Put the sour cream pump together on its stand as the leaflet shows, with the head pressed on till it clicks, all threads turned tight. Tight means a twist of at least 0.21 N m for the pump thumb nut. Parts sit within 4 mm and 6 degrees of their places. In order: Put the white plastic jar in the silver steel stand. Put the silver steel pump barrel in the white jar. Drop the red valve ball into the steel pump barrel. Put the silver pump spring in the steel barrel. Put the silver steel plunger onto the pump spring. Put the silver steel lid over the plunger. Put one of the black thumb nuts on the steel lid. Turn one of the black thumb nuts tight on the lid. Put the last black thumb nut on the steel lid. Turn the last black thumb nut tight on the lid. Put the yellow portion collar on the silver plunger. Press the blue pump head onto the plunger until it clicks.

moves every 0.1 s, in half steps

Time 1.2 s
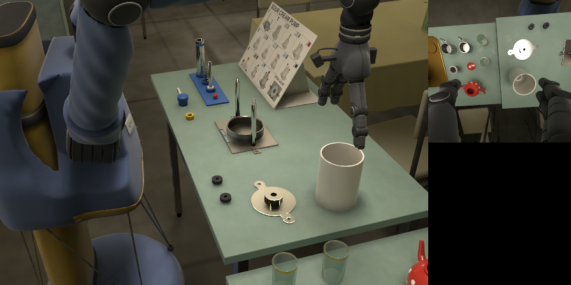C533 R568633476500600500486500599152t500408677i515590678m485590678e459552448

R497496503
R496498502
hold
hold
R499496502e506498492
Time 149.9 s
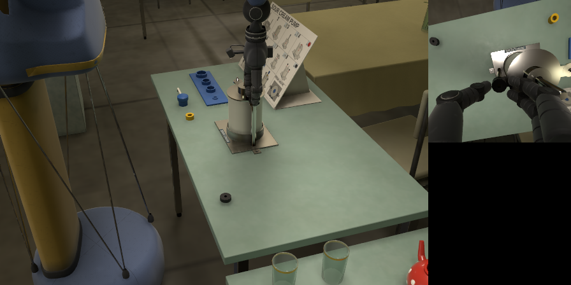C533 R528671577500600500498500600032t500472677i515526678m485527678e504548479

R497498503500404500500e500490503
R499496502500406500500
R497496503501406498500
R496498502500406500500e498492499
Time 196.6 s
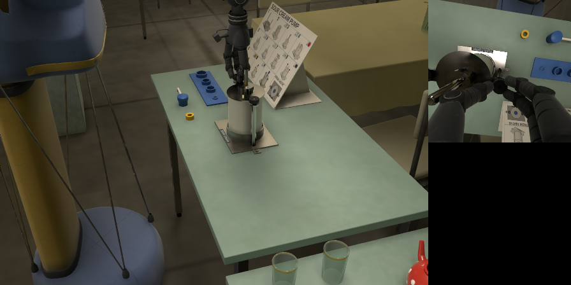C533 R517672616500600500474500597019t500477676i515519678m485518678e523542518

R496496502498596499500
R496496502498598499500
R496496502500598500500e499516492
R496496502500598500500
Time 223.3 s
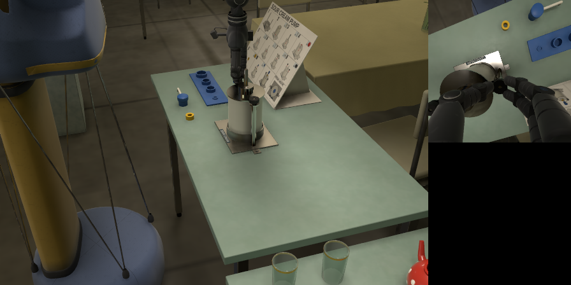C533 R517673616501600500515500599018t500477676i515518678m485518678e524547517

R496496502499520502500
R496496502500514500500
R497496500500512500500m500481492
R497496500500512500500
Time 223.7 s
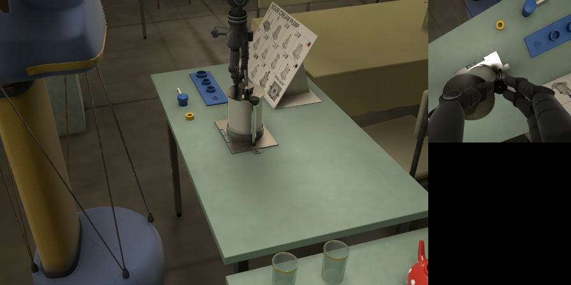C533 R517673616500600500525500597018t500477676i515518678m485518678e524547517

R496496502500512500500
R496496502500514500500
R496496502500514500500
R496496502500514500500
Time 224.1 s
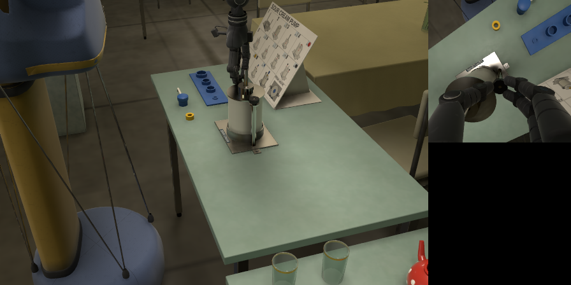C533 R517673616500600500534500594018t500477676i515518678m485518678e524548517

R496496502500514500500
R496496502500512500500
R496496502498512499500
R499498502500500500500
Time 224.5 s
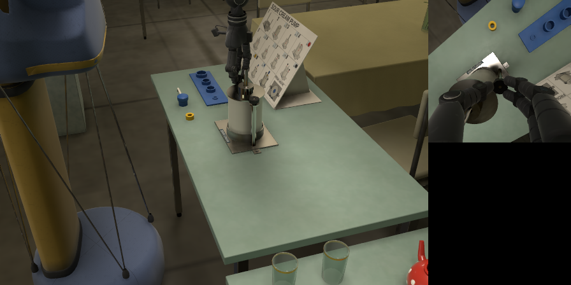C533 R517673616500600500540500592018t500477676i515517678m485518678e524548517

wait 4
Rt500519493i500486495m500483493
Rt500509497i500493498m500492497
Rt500499500i500501500m500501500
Rt500498500i500502500m500502500
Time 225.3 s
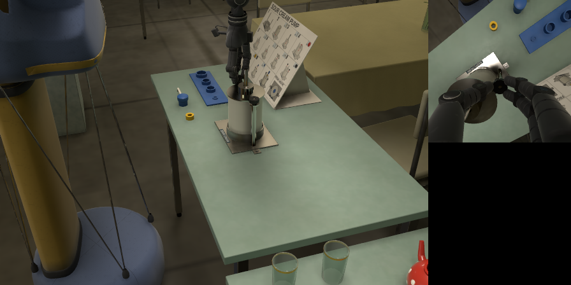C533 R517673616500600500538500593020t500476676i515518678m485518678e524549516

Rt500497500i500503500m500502500
Rt500497500i500503500m500503500
R496496502t500490500i500512500m500513500
R496496502t500493500i500514500
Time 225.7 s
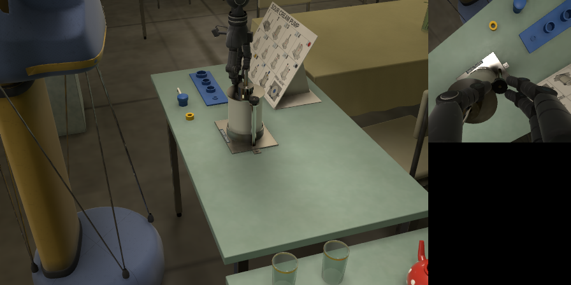C533 R517673616500600500538500592031t500470676i515524678m485524678e524549516

Rt500496500i500509500m500509500
Ri500503500m500503500
hold
Ri500499500
hold
R499496502
R499492502
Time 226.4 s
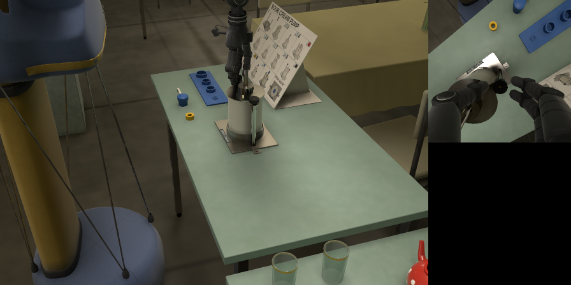C533 R517673616500600500538500592043t500466676i515532678m485532678e524549516

R496478502
R496458502e493460497
R497438503500488500500e486420504
R497424503500474500500e482416500
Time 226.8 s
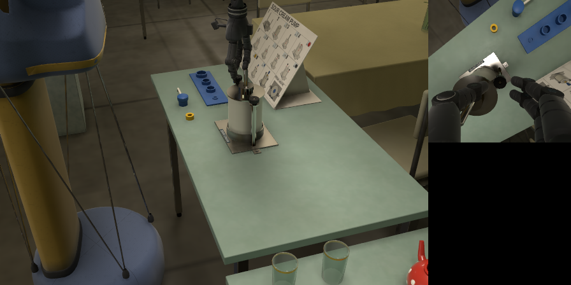C533 R517665616500600500535500594043t500466676i515532678m485532678e522539517

R496418502500456500500e479432491
R497418500500440500500e479442488
R483450505500432500500e487462500
R461492510499430502500e501490511
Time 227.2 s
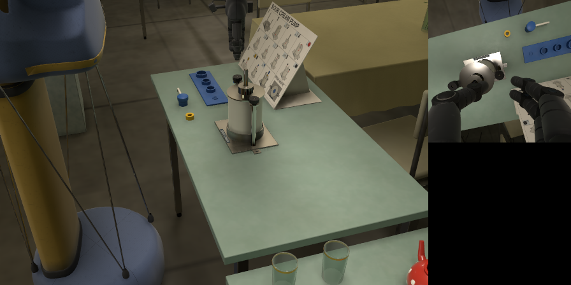C533 R515650616501600501496499600043t500466676i515532678m485532678e518526516

R443526513499430502500e511512524
R439540515500432500500e514518527
R437548514500432500500
R436550512500432500500e520544529
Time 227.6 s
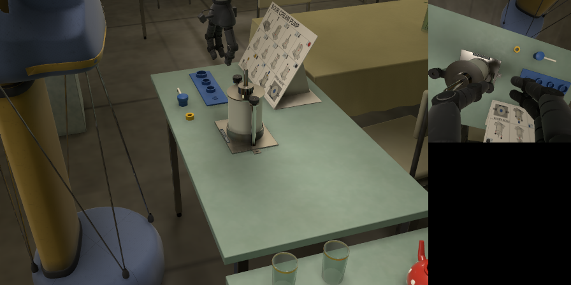C533 R503658619500600500446500584043t500466676i515532678m485532678e521529523

R441552512500432500500e523558526
R446556510500432500500
R451562509500432500500
R456566510500430500500
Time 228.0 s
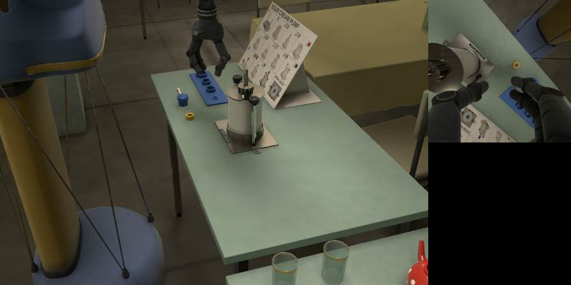C533 R492671621500600499412500547043t500466676i515532678m485532678e526540531

R458566510500430500500e516552531
R460566508500432500500e513552534
R460566508501432498500e512556533
R460566508503432500500e510558526
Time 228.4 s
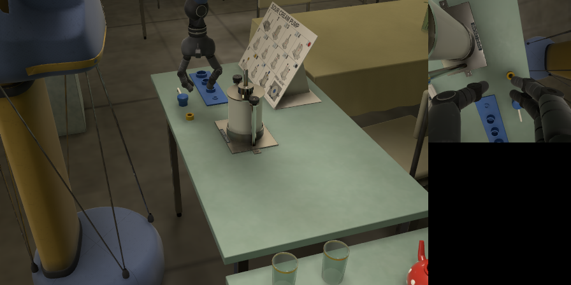C533 R484686623500600499400500497043t500466676i515532678m485532678e530551540

R460568508502450501500
R461572507500476500500
R469564506
R481550505
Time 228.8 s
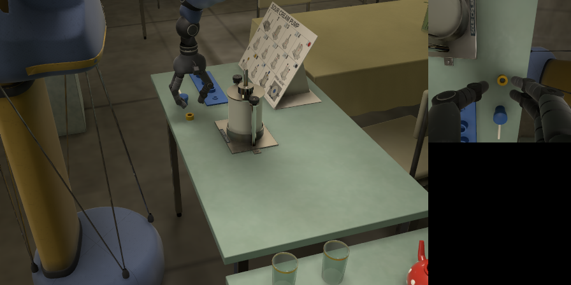C533 R476701624500600499404500473043t500466676i515532678m485532678e531565547

R489532504
R492518501
R496506502
hold
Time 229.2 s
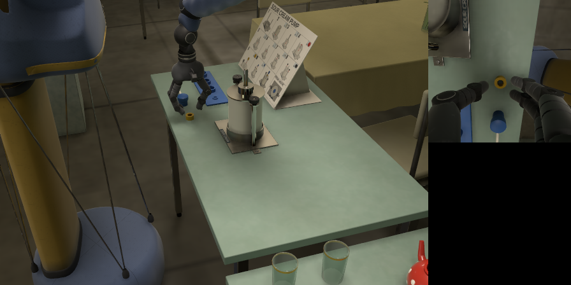C533 R475706624500600500404500474043t500466676i515532678m485532678e531570548

hold
hold
R497502500e501496496
R497506500500498500500e499502494
R497508503
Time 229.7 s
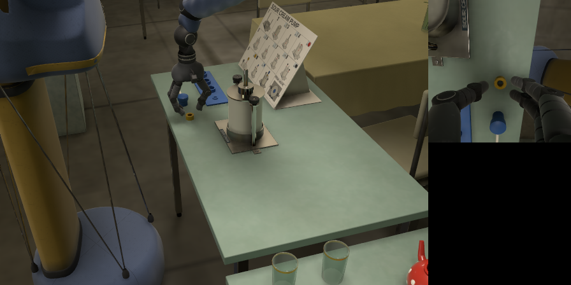C533 R475707624500600500404500473043t500466676i515532678m485532678e532570549

R497510503
R497510503
R497510503
R497508503
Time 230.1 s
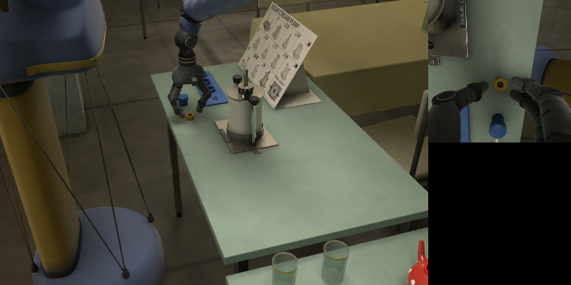C533 R475710625500600500404500473043t500466676i515532678m485532678e531573549

R497508503
R497508503
R497510503
R497510500
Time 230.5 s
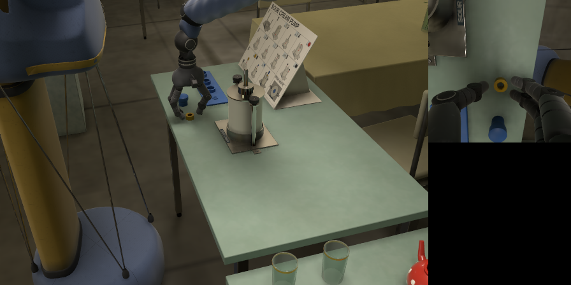C533 R475711625500600500404500473043t500466676i515532678m485532678e531575549

R497510500
R499508502
R497508503
R497506503
